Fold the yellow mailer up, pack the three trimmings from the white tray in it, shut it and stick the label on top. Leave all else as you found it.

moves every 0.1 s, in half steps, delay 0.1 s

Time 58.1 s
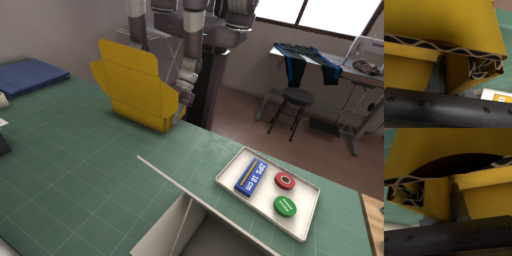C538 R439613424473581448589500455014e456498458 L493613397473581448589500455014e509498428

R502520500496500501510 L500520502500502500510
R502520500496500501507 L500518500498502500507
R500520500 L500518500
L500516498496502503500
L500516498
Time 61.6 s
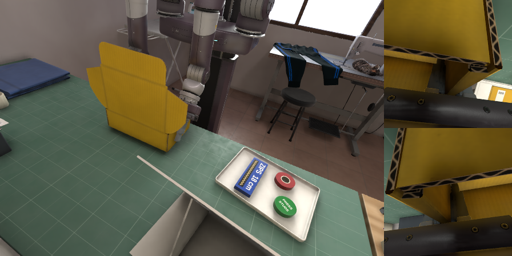C538 R445611395473581448589500454014e463496440 L499610368473581448589500455014e519495409

B528541498
B523534499
B516523499
B507511500
hold
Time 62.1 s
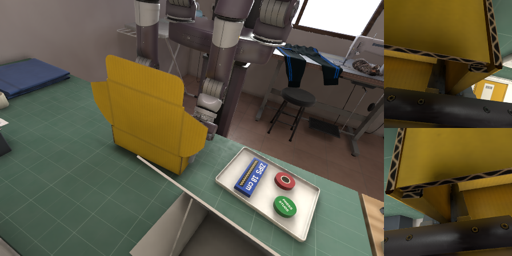C538 R456611375473581448589500454014e474496419 L510611348473581448589501454014e530495388

hold
hold
hold
hold
hold
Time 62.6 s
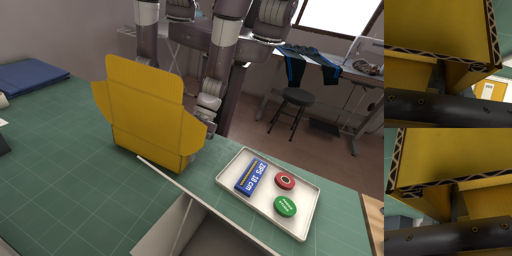C538 R455611376473581448589500454014e475496419 L509610349473581448589500454014e531495387

hold
hold
R500504502 L498504502
R502508500500500500518 L498510502500500500518
R502508500
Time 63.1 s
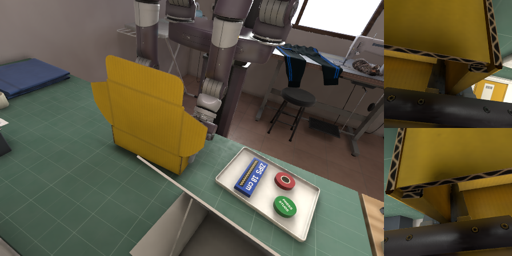C538 R455612376473581448589500454016e475496418 L509611349473581448589500454014e531496387

R500498502 L500498502
R503470505 L505470505
R506440507 L508442507
R506426509 L506428507
R504430509500496502500 L513430503502502500540
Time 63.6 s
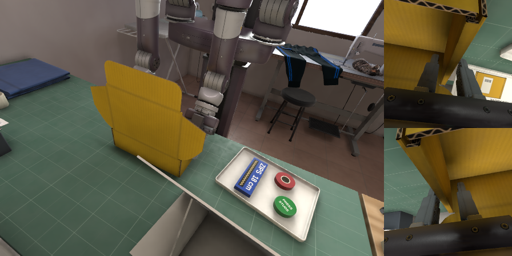C538 R456604377473581448589500454032e476491420 L510604349473581448589500454032e532491388

R492452512499478506500 L547446492510502498540
R483474516498460511500 L586464481517500494535
R480484519497452515500 L606478479520498488500
R480486523497450515500 L611484482519496482500
R478484523497450515500 L614490488518496480500
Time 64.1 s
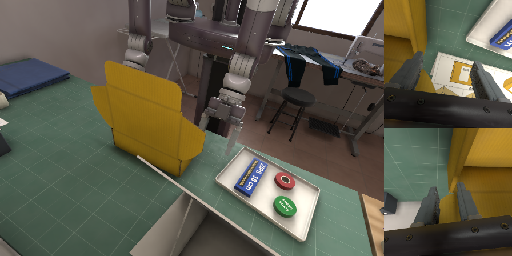C538 R453595381483578440598508482032e470482426 L529593346478588458589500454080e546475386

R479486525497450515500 L615498493518496480500
R479486525497448515500 L620502495520496481500
R480486523497452513500 L612504496521498483500
R485490517498464511500 L587504497518498488500
R490494512500476508500 L559502497512500491500
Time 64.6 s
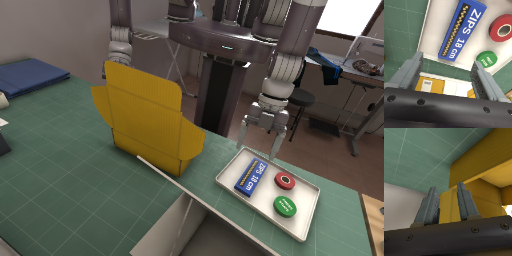C538 R447591386501575434594522526032e456480435 L558593344494596474589494456080e564471381

R492494510499480506500 L547500498509500494500
R494494510499482504500 L542498497507500496500
R494494510499484504500 L544498497507498496500
R492494510499480504500 L546502496510500498500
R491492514498472509500 L552508495510502500500
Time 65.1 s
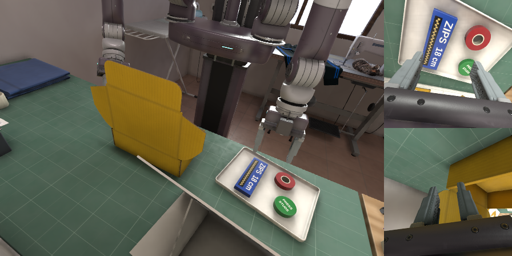C538 R445590389509575435586527543032e451479438 L570594344499598483589493456080e572471378

R487490517498468511500 L556516494509502504500
R484488520498462511500 L558528494507500505500
R483488524499456513500 L551546489503500505500
R479486527497452515500 L537548490501502506500
R477486527497450515500 L518526496
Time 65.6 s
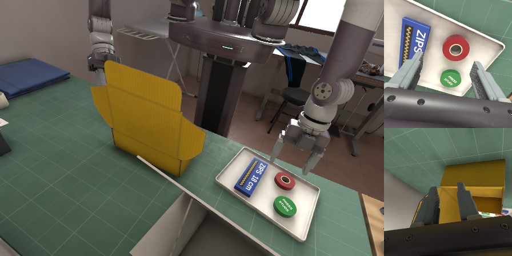C538 R441587394523576439563536569032e444478443 L584602341495599490589500455080e583479374

R481490525499458513500
R491496514499478506500
hold
hold
R502498502
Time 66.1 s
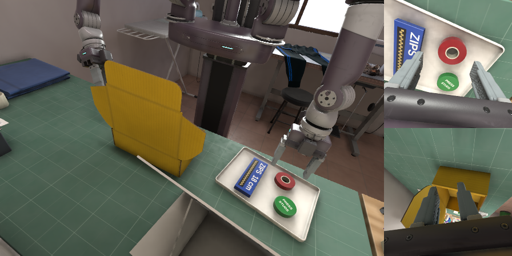C538 R438586398531577445542541581032e440477446 L585604341494599490589501454080e586482373

L502514502
L509544502
L511560502
L507554503
L502536502500500500474
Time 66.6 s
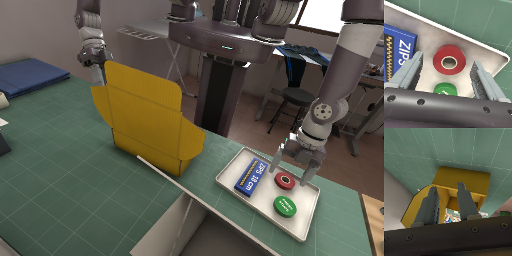C538 R438586398531577445542541581032e440477446 L587614341494599490589501454080e587490371

L500514502
hold
hold
L495484503
L485456505
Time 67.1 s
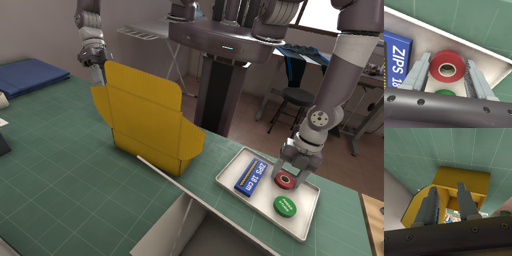C538 R438586398531577445542541581032e440477446 L587617341494599490589501454057e587494370

L468434511
L443428519
L421434521
L405446525
L397458526
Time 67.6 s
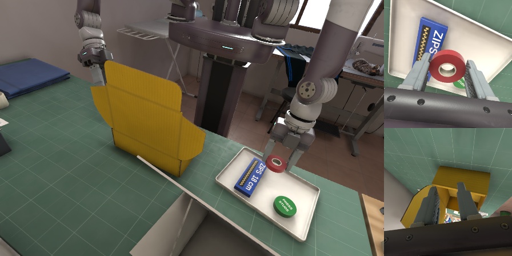C538 R438586398531577445542541581032e440477446 L573600344495599489589500454057e578479374

L391470528
L387480529
L385484527500500500500
L387484527
L385486527
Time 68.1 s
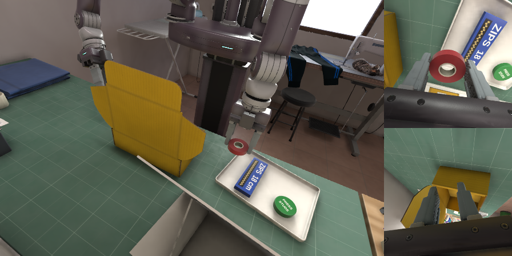C538 R438586398531577445542541581032e440477446 L543594351495599489589500454057e556472379

L385488527
L383492527
L385498527
L385502525
L385500525
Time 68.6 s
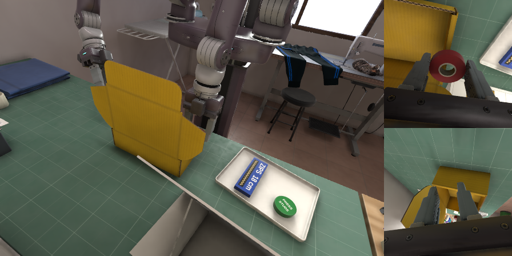C538 R438586398531577445542541581032e440477446 L512593358495599490589500454057e536473388

L387500525
L391504526
L395508525
L405516525
L420526526
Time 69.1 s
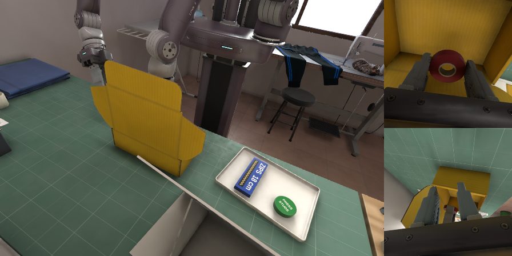C538 R438586398531577445542541581032e440477446 L482594365495599490589500454057e520481397

L443528521
L472514510
hold
L502498502
hold
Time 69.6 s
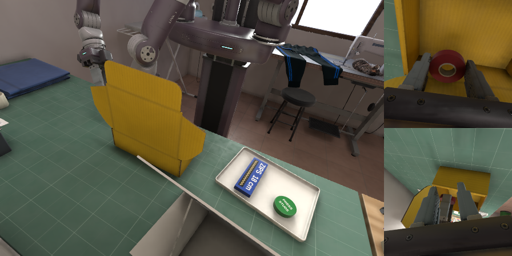C538 R438586398531577445542541581032e440477446 L471598368494599490589501454057e514490400

hold
L497524503
L495550503
L496568501498502500500
L500574500
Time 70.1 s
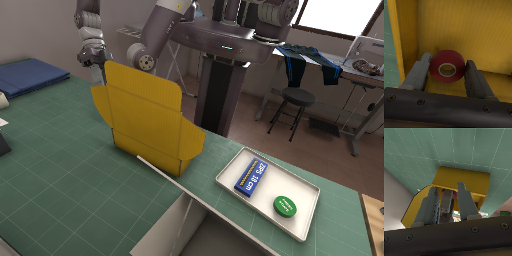C538 R438586398531577445542541581032e440477446 L470606368494599490589500454057e512495400

L502558502
L502536502500500502513
L502516502
hold
L502500500
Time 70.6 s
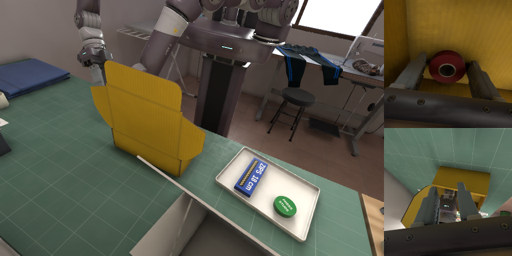C538 R438586398531577445542541581032e440477446 L470617368494599490589501454070e511506399

L502492500
L504450499
L510406498
L533396493
L561412487500500500510
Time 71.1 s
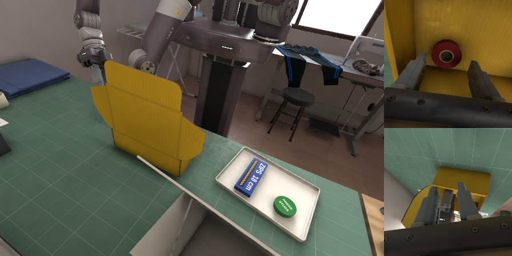C538 R438586398531577445542541581032e440477446 L472605368493599490588501453070e512497399

L587440475
L605462465
R502498500 L612480459
L615490455
L617494452500498498500
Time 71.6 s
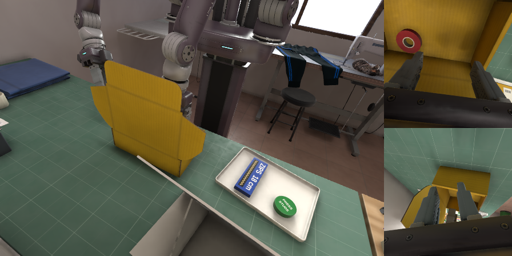C538 R438586398531577445542541581032e440477446 L496593359493599490588501453080e526478394

L617496452
L617496452
L614496451
L615498446
L611500445
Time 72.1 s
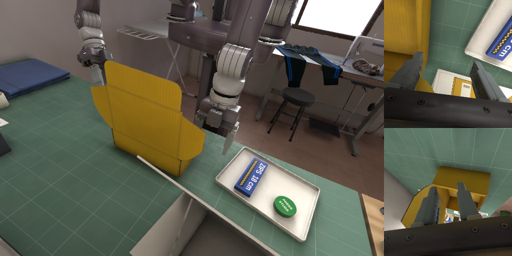C538 R438586398531577445542541581032e440477446 L527592346493599489589501454080e544474383

L611502445
L610504443
L612504441500500500500
L609504444
L603510447
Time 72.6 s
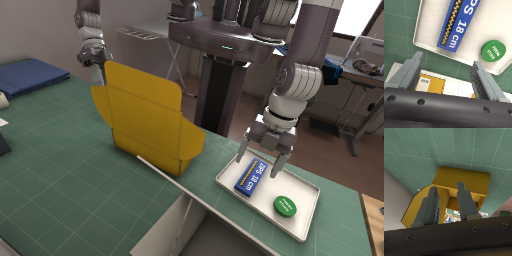C538 R438586398531577445542541581032e440477446 L556593330493599490589501454080e564477374

L594522451
L575544461
L558556473
L532538487
L511512495
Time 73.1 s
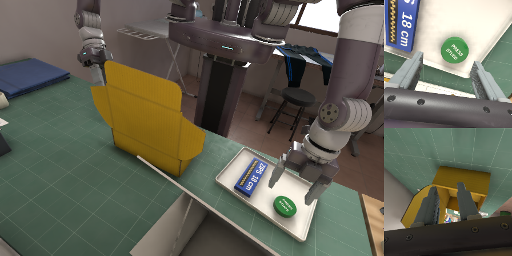C538 R438586398531577445542541581032e440477446 L575602320493599490589501454080e578489367

hold
hold
hold
hold
hold
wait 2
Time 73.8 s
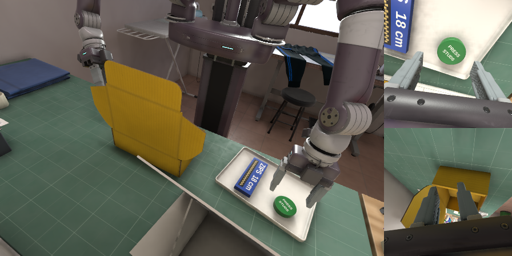C538 R438586398531577445542541581032e440477446 L577604319494599490589501454080e579491367

L505530503
L509560502
L509562502
L504546501500498500473
L500522502
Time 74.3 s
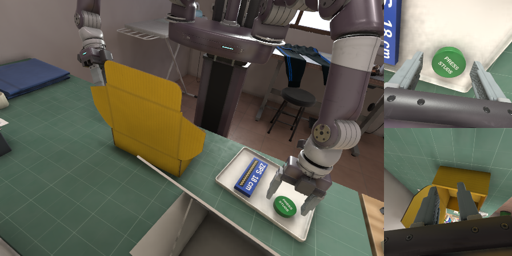C538 R438586397531578445542541581032e440477446 L578615319494599490589501454080e580499365

hold
hold
hold
L500500502
hold
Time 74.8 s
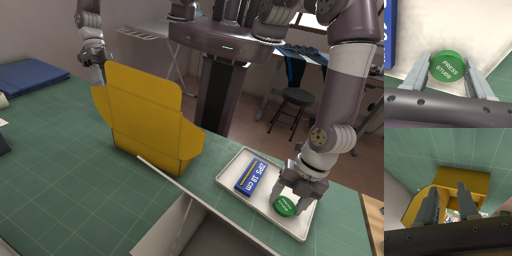C538 R438586398531577445542541581032e440477446 L578616319494599490589501455057e580502364

hold
L498494502
L491468506
L480438512
L456426526500502500500
L432430537
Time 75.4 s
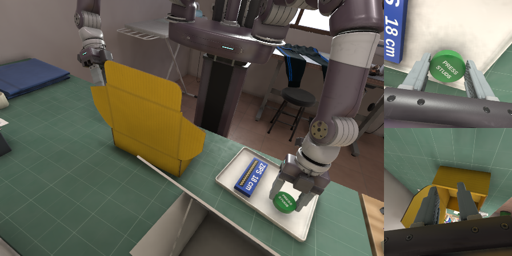C538 R438586397531578445542541581032e440477446 L576610320494599489589500455057e578495366

L415440543
L406452547
L402468550
L397476553
L395482554
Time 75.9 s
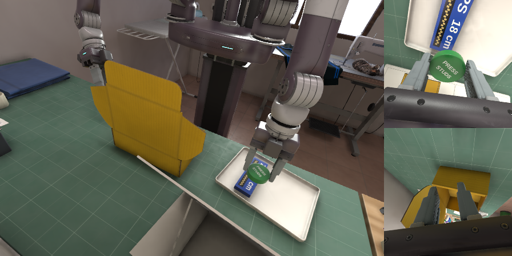C538 R438586398531577445542541581032e440477446 L553596331494599489589500454057e563480373

L393484556
L395486553
L394488550
L391492546500500500500
L392498542
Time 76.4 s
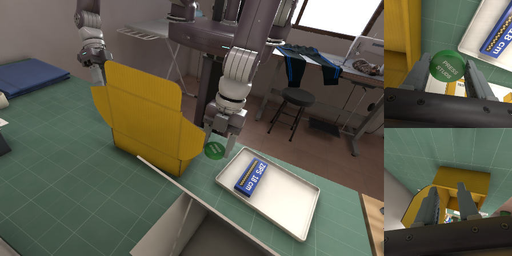C538 R438586398531577445542541581032e440477446 L525593345494599489589500454057e544475382

L394506539
L401512536
L417522530
L432528525
L461520517
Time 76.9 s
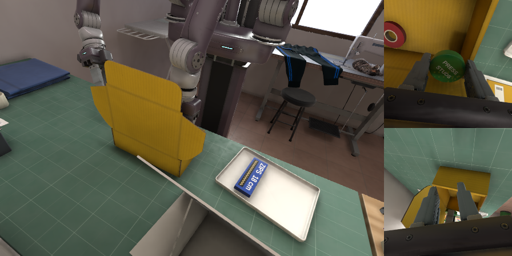C538 R438586398531577445542541581032e440477446 L498595355495599489589500454057e528481390

hold
hold
hold
hold
hold
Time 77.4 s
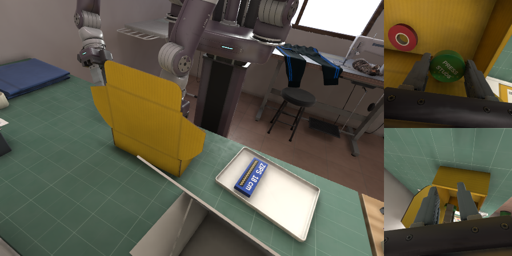C538 R438586398531577445542541581032e440477446 L492598357494599489589500454057e525484391

L502524500
L504552499
L506572499
L504574501
L502558502
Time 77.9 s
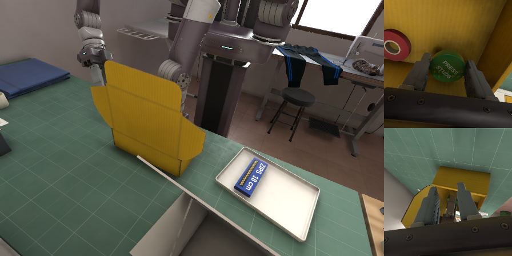C538 R438586398531577445542541581032e440477446 L493610356495599490589500454057e523493389

L502538502498500500513
L502516502
hold
hold
L502492500
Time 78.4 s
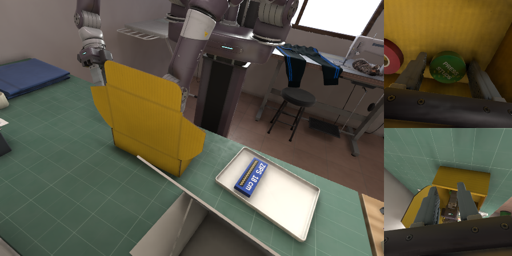C538 R438586398531577445542541581032e440477446 L493617356494599489589500454070e522501388

L504454499
L510412500
L526402496
L547414492502500500500
L575436486504502499500
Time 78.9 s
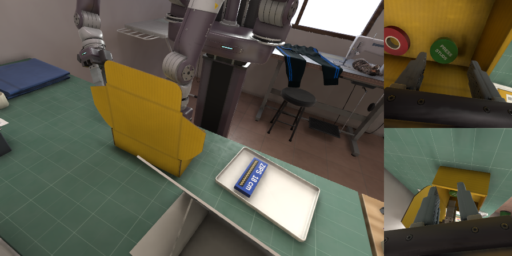C538 R438586398531577445542541581032e440477446 L496601356494599489589500454070e525488390

L594458482504504499500
L606476479505508497500
L610488480507510494500
L613494482507510494500
L613496484507508494500
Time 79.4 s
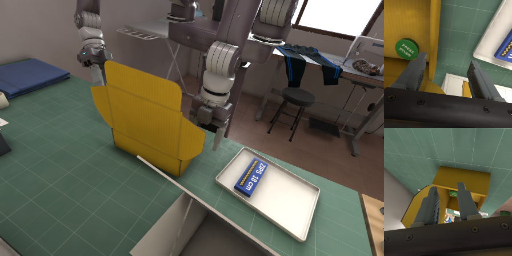C538 R438586398531577445542541581032e440477446 L522593350495600494586501449070e541475385

L616500489507508494500
L613506492507510494500
L602516490505510497500
L590528489503506497500
L570544485501504496500
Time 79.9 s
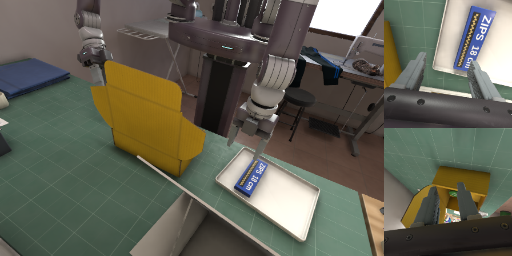C538 R438586398531577445542541581032e440477446 L551595347498600500581501442070e558475378

L552554485
L529536492
L512512497500500500500
hold
hold
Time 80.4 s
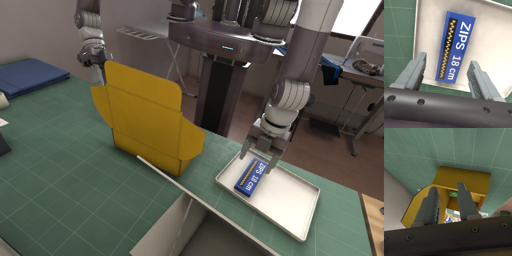C538 R438586398531577445542541581032e440477446 L560604344499600501581501441070e565483372

L507532503
L513562501500502500500
L510562500
L504546501500500500476
L501522504
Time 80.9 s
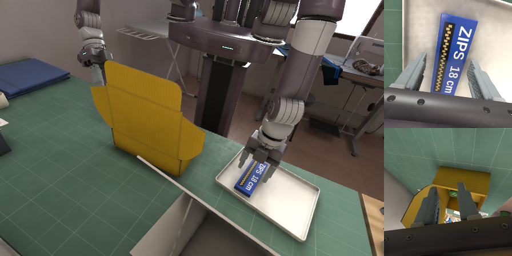C538 R438586397531578445542541581032e440477446 L562615344499600501580501440066e566492369

L501506504
hold
L499496504500502500500
L493466506500508500500
L485432507500516500500
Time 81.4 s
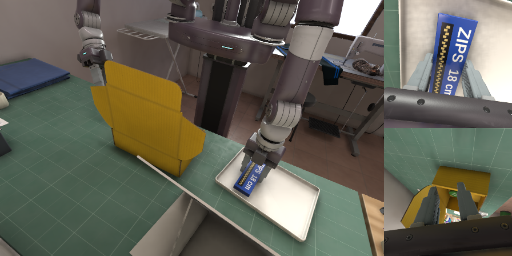C538 R438586398531577445542541581032e440477446 L561616344500600500580501440049e565494369

L466414513500532500500
L443414521500548500500
L420428528502558500500
L405448533502562502500
L396468541502564502500
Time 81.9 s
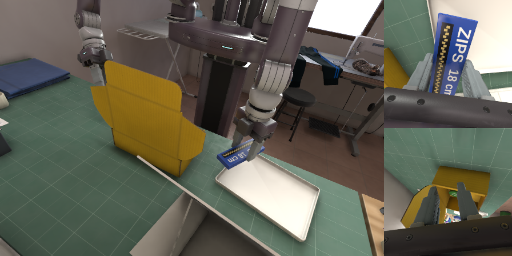C538 R438586398531577445542541581032e440477446 L547596349500600500551500414049e558477377

L394482548500564502500
L393490552500564502500
L393496556500564502500
L394500558500562502500
L394500560500562502500
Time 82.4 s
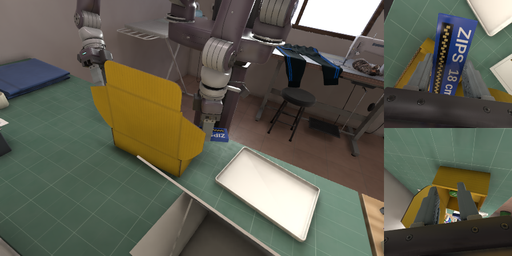C538 R438586398531577445542541581032e440477446 L518593362501600500494500400049e539474388

L399504555500556502500
L407512551502548502500
L415522543502532502500
L431528531500514502500
L461520517
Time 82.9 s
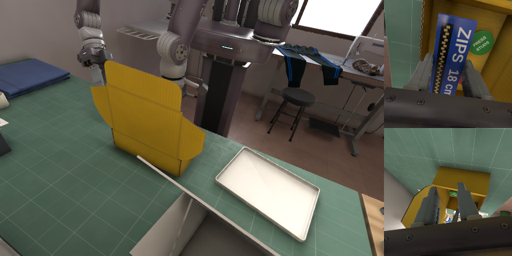C538 R438586398531577445542541581032e440477446 L494595374502600500456501410049e523480398

L487506507
hold
L502498502
hold
hold
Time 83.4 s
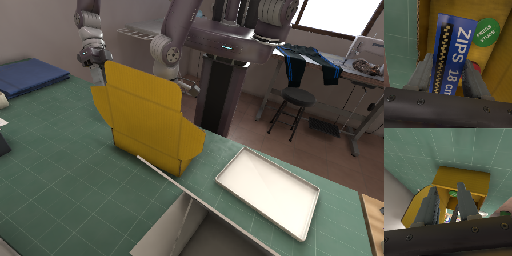C538 R438586398531577445542541581032e440477446 L489598376501600500454501411049e520483400

L502524500
L502552502
L504570501
L502572502
Re500502500 L502558502e485548487
